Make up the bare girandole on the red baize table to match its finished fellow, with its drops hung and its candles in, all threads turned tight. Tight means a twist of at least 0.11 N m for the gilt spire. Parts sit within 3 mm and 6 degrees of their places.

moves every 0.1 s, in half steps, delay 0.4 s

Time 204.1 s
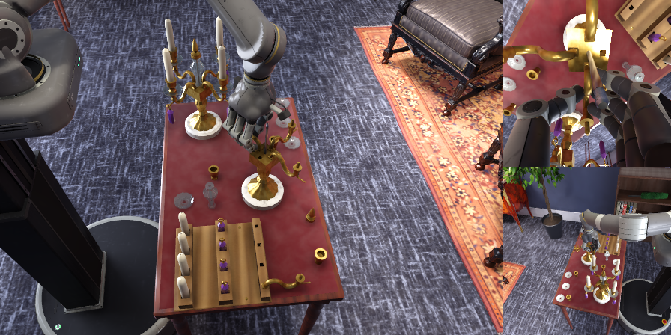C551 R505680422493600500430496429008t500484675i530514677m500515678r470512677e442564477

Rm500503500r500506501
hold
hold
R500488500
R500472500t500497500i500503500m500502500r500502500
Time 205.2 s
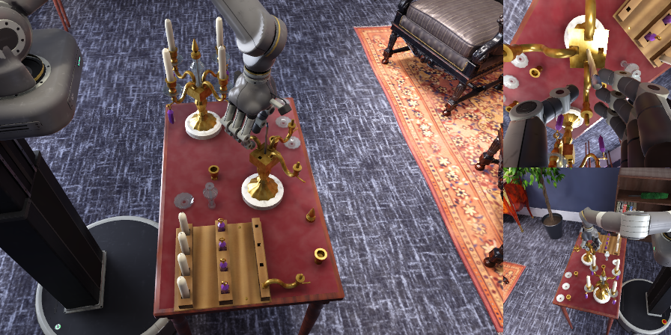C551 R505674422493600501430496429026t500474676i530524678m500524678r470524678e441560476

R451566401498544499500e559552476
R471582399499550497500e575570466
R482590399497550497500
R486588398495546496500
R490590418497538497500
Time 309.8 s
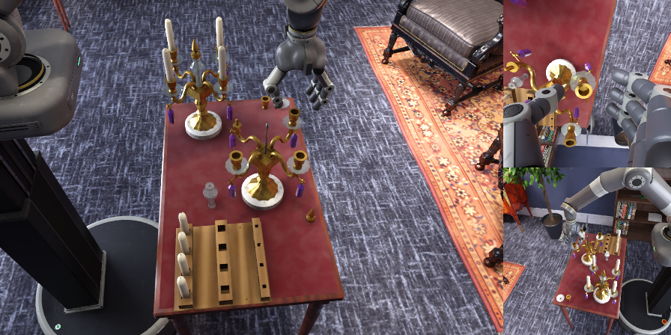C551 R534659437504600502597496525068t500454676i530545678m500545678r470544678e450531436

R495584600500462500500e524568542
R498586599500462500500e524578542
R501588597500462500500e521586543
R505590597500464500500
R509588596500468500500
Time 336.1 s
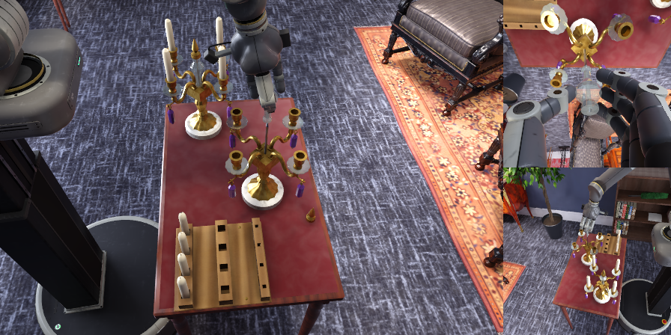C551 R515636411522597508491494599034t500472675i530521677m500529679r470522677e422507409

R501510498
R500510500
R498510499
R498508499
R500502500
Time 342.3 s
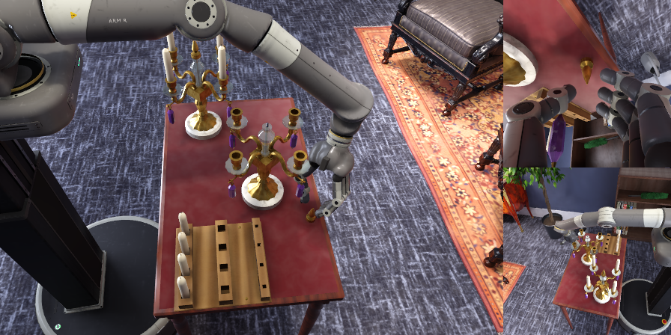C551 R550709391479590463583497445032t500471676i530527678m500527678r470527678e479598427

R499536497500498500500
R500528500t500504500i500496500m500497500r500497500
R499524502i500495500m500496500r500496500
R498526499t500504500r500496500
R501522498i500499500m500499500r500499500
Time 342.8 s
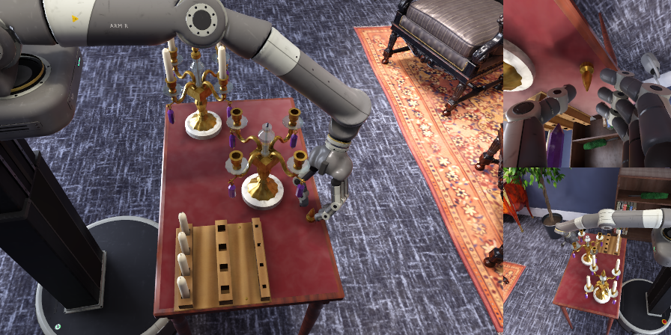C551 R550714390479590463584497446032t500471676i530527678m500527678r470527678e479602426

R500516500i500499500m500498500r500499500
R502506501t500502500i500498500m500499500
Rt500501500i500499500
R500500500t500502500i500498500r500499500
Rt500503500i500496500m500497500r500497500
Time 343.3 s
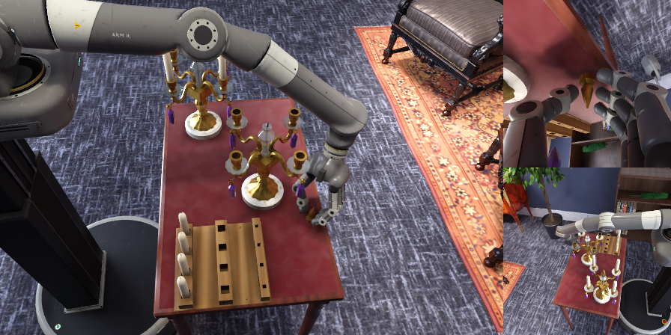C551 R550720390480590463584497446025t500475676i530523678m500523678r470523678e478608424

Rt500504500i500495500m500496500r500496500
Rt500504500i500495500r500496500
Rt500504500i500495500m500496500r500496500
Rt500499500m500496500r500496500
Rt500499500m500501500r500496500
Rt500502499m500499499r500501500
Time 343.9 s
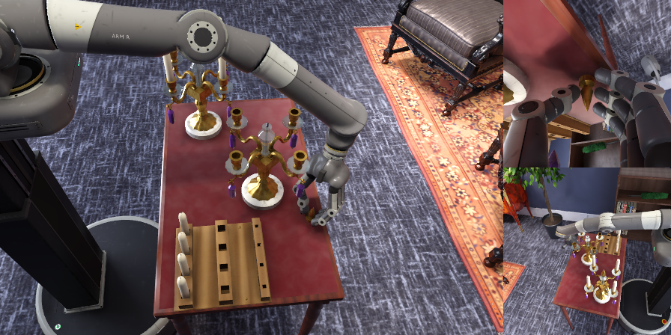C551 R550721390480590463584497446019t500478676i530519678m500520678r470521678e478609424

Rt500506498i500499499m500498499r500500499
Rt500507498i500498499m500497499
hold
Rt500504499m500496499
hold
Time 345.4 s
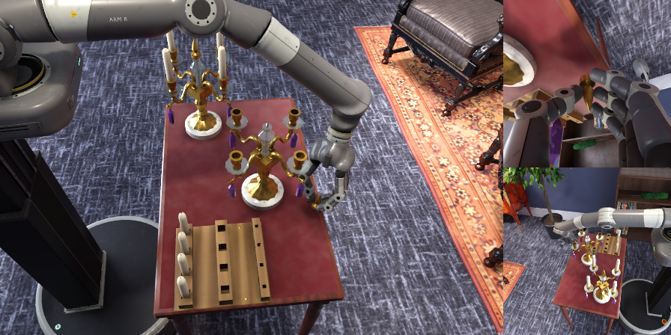C551 R553707395485591461591496458015t500482675i530512677m500520678r470516677e478598429

R515412543501400498500
R505414540501402498500
R495418532500406500500
R487430519500418500500
R480444508502434501500
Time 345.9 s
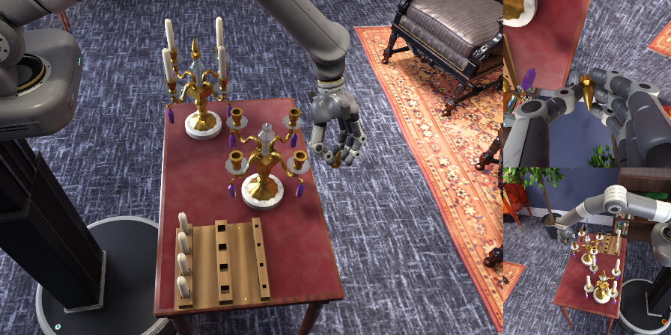C551 R562680410524591465587496548015t500482675i530512677m500520678r470515677e468561440

R477450505502440501500
R474456502502444501500
R468466495504450501500
R467472491504454501500e472478402
R467472491502454501500
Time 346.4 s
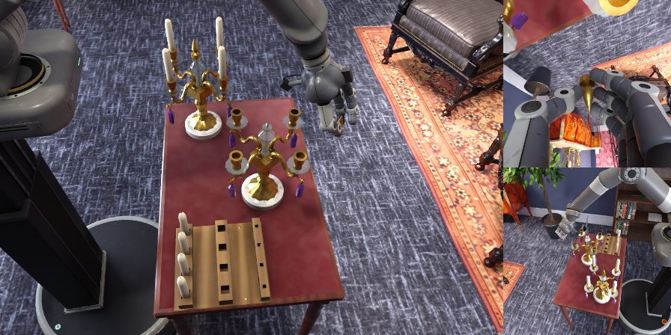C551 R559661418543590492527496596015t500482675i530512677m500520678r470515677e457534419

R463476492501454503500
R460480488503454503500
R456484485503454503500
R457484483503454503500
R452484486503450503500
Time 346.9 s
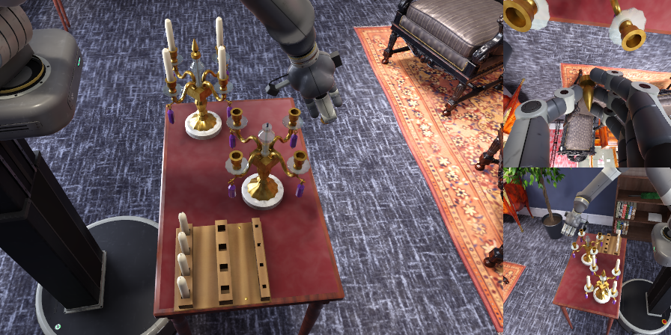C551 R551652418542590511483496598015t500482675i530512677m500520678r470515677e449525394

R438486483503442503500
R425488479503434503500
R422490480505436504500
R431496485505448504500
R444502491503462503500e480526449
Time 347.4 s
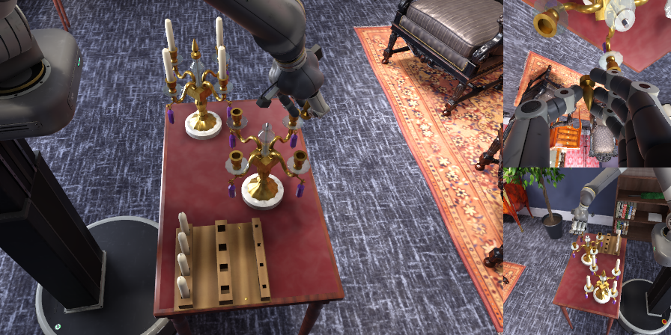C551 R536646415530591530436496576015t500482675i530512677m500520678r470515677e440526370

R461504497503476503500m500494498e486526459
R478502497503488503500e494518475
R491502497501496504500e499510489
hold
hold
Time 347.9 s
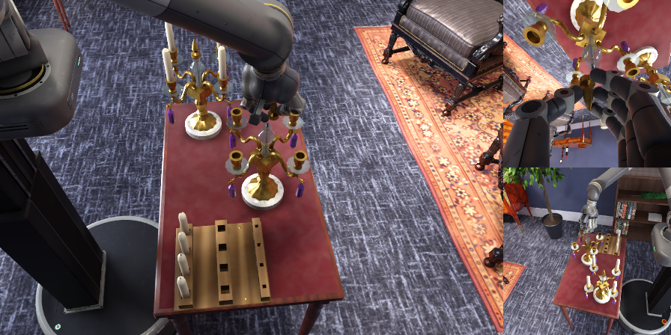C551 R518644412512590541407495536015t500482675i530512677m500520678r470515677e431532351

hold
R499506496499498504500
R499512496496496505500e514514496
R501512496e510518491
R501510498499500502500e506516489
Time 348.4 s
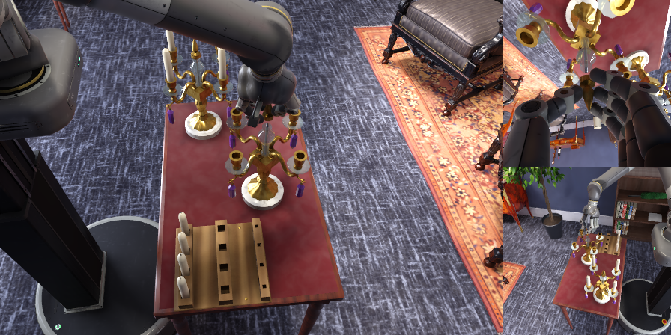C551 R516645411509590542406494533014t500482675i530512677m500520678r470515677e431534347

R498510499
R497512501
R499512502
R500512500
hold
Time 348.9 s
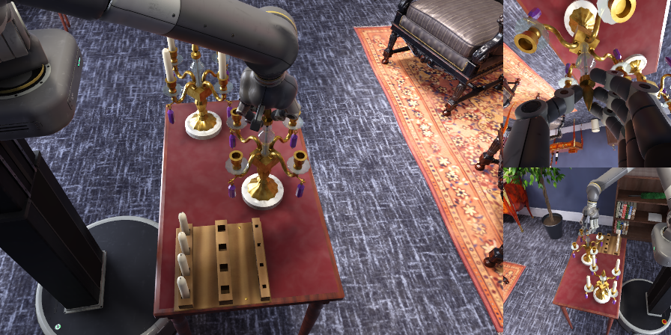C551 R515648410505591541405492532014t500482675i530512677m500520678r470515677e433537346

hold
hold
R500500500
hold
hold
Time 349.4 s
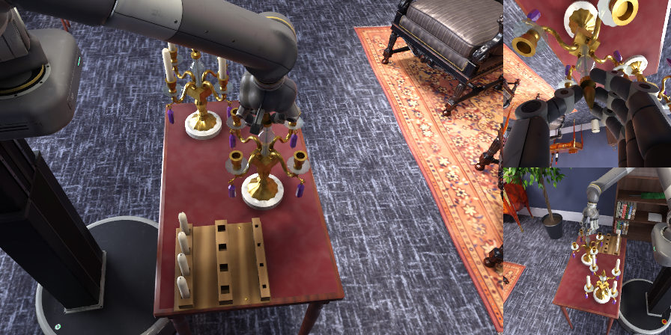C551 R516650410506591541405492532014t500482675i530512677m500519678r470515677e433538345

hold
R500500500
hold
hold
hold
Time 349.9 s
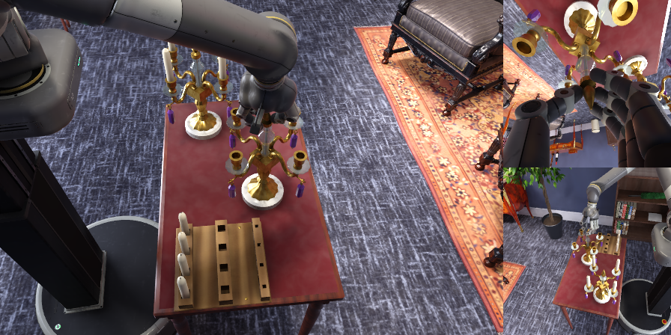C551 R515649410506591541405492532014t500482675i530512677m500519678r470515677e433538345

hold
Rt500501500m500497499
Rt500499500m500501500
Rt500498500i500502500m500502500r500502500
Rt500497500i500504500m500503500r500504500
Rt500496500i500505500m500504500r500505500
Rt500492500i500513500m500507500r500509500
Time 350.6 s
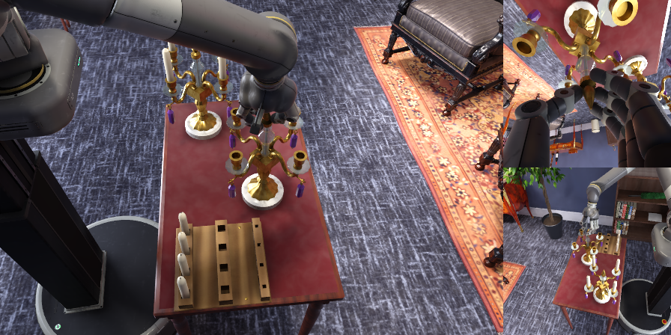C551 R515649410506591541406492532015t500482675i530512677m500520678r470515677e433538345

Rt500492500i500511501m500504500r500508501
Ri500509501
Rm500501500r500504501
hold
R499504504491500501500
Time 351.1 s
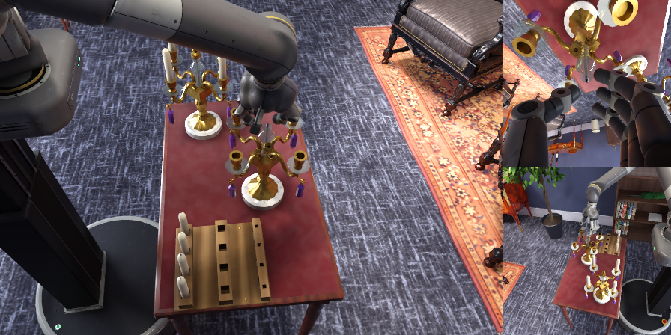C551 R515650410506591541406492532024t500477675i530518677m500524678r470520677e433538345

R500510506475498504500
R501512511465498505500
R501512511463498504500
R499510508463498504500
R501510504463498504500
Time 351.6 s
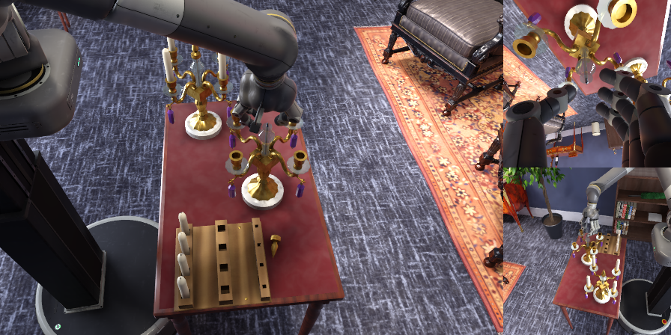C551 R515650410505593536406492532032t500471675i530526678m500527678r470527678e434537347

R501506504472490503500
R501502503485476501500
R501500498496470501500
R499500497500474500500i500499500
R500500500500468500500t500508500i500495500m500492500r500491500
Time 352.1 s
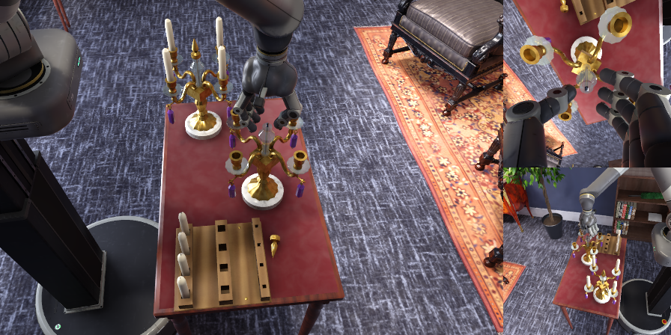C551 R515654412501600504405499530033t500471675i530526678m500527678r470527678e443528369

R499500502500456500500t500510500m500490500r500490500
R500500500500464500500t500504500i500495500m500495500r500495500
R499500497500484500500t500504500i500495500m500495500r500496500
Rt500499500i500499500m500501500r500500501
Rt500503500i500499500m500499500r500498500
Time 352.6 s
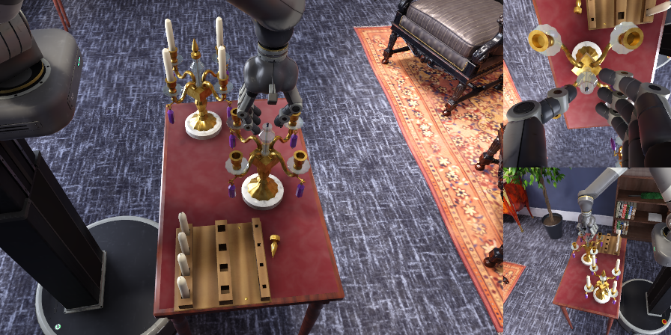C551 R515654412500600500400500501027t500474675i530524678m500524678r470524678e445529371

Ri500497500m500498500
R500500500500528500500i500498500m500499500
R500500500500570500500i500497500m500498500r500499500
R499500502500594500500t500502500r500498500
R499500502500602500500t500501500r500499500e499488523
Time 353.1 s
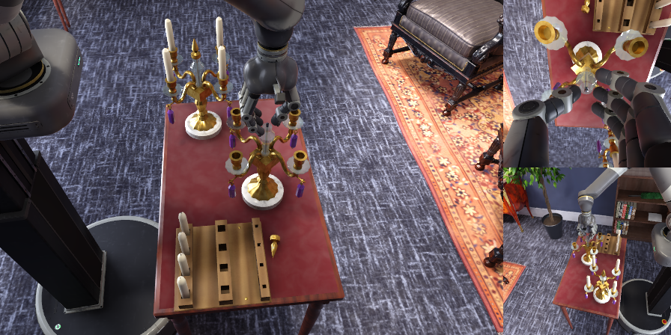C551 R515654412500600500401500489018t500478675i530520678m500519678r470519678e445529370

R500500500500602500500t500500501
R501500498500602500500
R500498500500604500500
R500498500500604500500
R500500500500606500500
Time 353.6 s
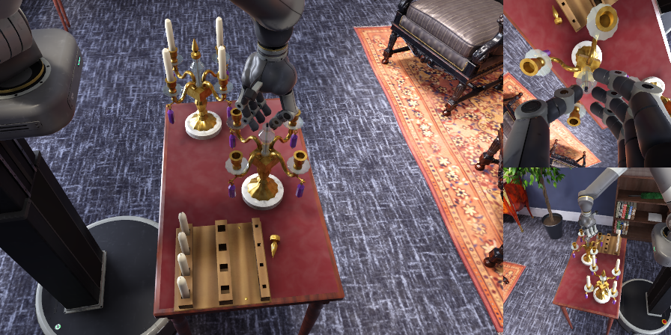C551 R515654412500600500419500559012t500481675i530517678m500517678r470517678e444527375

R500500500500608500500
R500500500500606500500
R500500500500606500500
R498500499500608500500e500492525
R500500500500606500500
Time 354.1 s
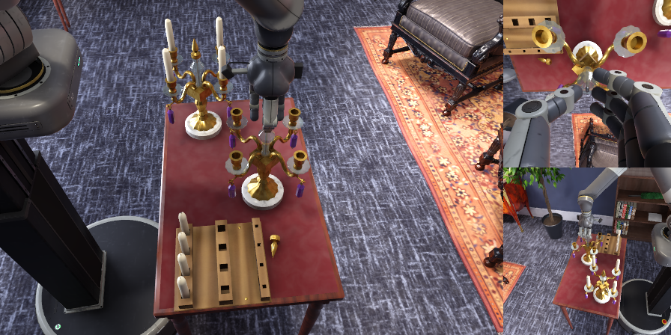C551 R515654412500600500508500600013t500481676i530517678m500517678r470517678e444523383

R500500500500606500500
R500500500500606500500
R500500500500606500500
R500500500500608500500
R500498500500606500500
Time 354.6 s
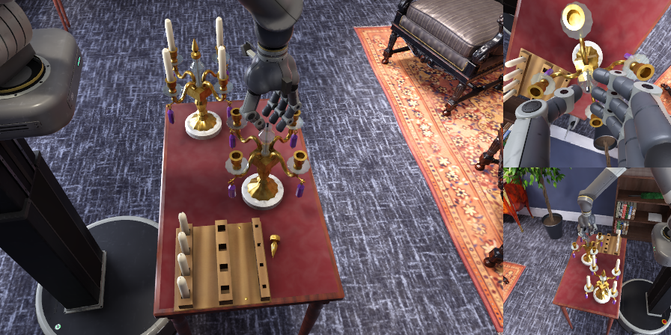C551 R515654412500600500585500553013t500481676i530517678m500517678r470517678e443520392

R500498500500606500500
R500500500500606500500
R500502500500608500500
R500500500500608500500e497500528
R498500499498606499500
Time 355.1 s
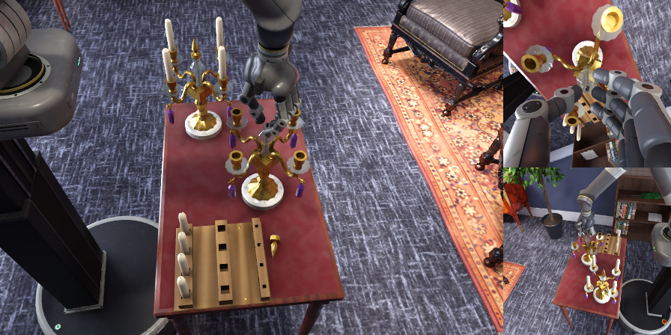C551 R515654412500600500584500446013t500481676i530517678m500517678r470517678e443519401

R498500499498606499500
R499500502500606500500
R499500502500606500500
R500500500500606500500
R500500500500598500500e501504528
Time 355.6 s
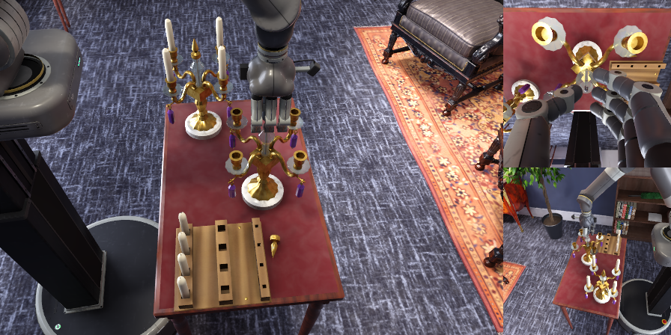C551 R515654411500600500496500400013t500481676i530517678m500517678r470517678e442518410

R500500500500578500500
R501500498500546500500t500494499i500506500m500506500r500506500
R501500498500504500500t500490499i500510500m500510500r500510500
R502500501500464500500
R500500500500426500500t500494500i500506500r500506500
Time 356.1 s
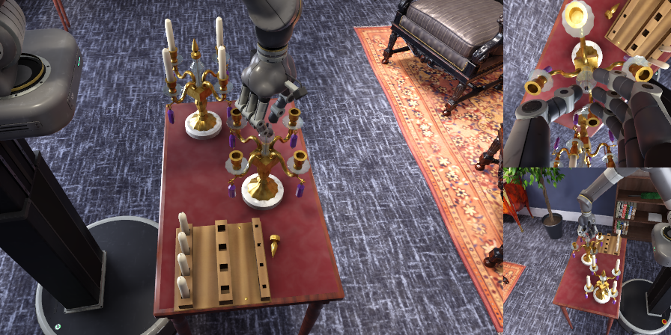C551 R515654412500600500415500448013t500481676i530517678m500517678r470517678e442519420

R500500500498404499500
R500500500500398500500
R500498500500398500500
R501500498500398500500
R498500499500398500500e501498460
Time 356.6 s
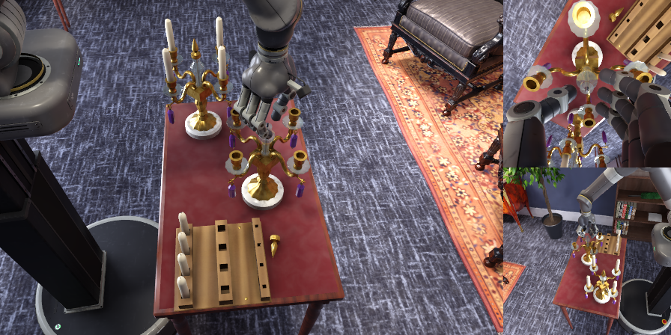C551 R515654412500600500431500427031t500472676i530526678m500526678r470526678e442519419

R500500500500398500500
R500500500500398500500
R500500500500400500500
R500500500500400500500
R498500499500400500500
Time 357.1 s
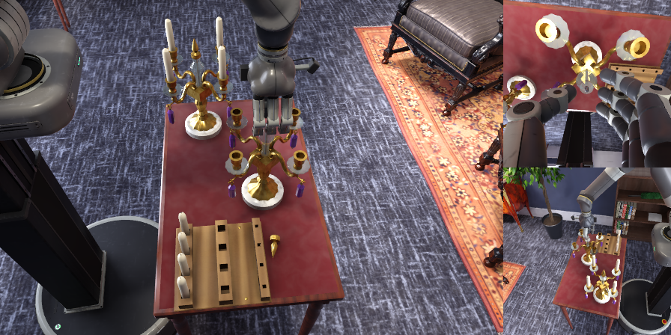C551 R515654412500600500523500403032t500471676i530527678m500527678r470527678e442518410

R498500499499398502500
R500500500499398502500
R502500501502400501500
R500500500502400501500
R501500498500398500500e502508463
